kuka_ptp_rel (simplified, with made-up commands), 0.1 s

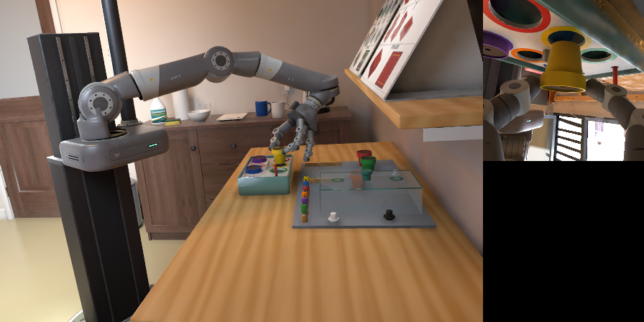R joints -64 73 -15 40 -67 156 2, 387 449 114, -23 -73 -64, 96 -27 -3, 47, tips 0 -37 176, 30 109 168, 0 33 178, -30 109 168. Torso joints 702. Base. Camera 1184 -564 422, -67 69 -26, 73 68 -9

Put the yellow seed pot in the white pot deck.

GRIP(32.8)
